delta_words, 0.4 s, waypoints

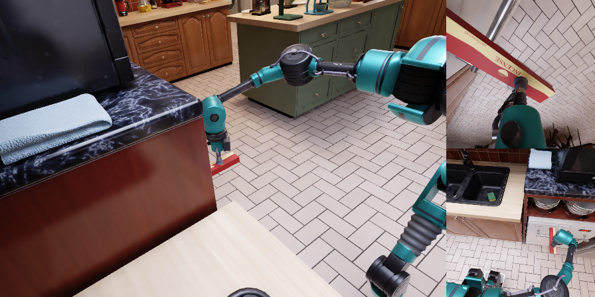R -65 549 735, 0 100 0, 4 0 100, 0. Camera 1331, -5 56 83, 100 10 0

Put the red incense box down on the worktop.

R right 45 up 22 near 28 cw 9
